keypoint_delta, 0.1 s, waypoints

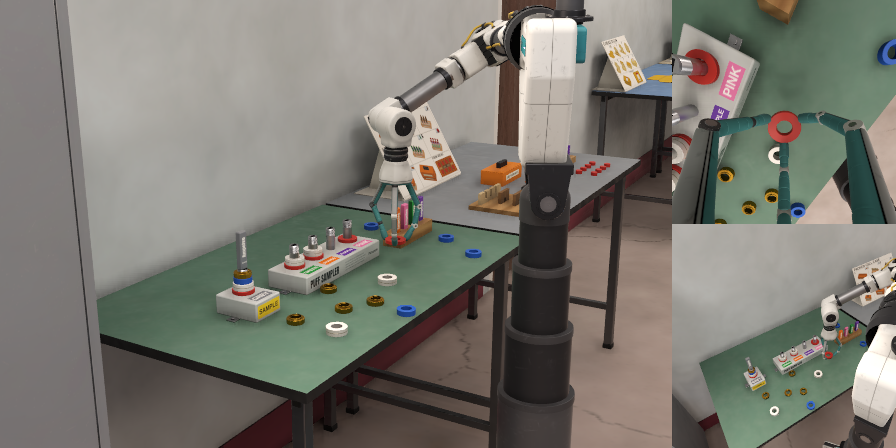R 138 710 2229, -1 100 0, 80 1 -59, 46, tips 0 -29 199, 26 15 199, -25 15 199. Base. Camera 795, 0 29 96, 100 2 0

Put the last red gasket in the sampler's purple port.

R460481506513501491489500505t500510498i486493496m513493497 B500500500
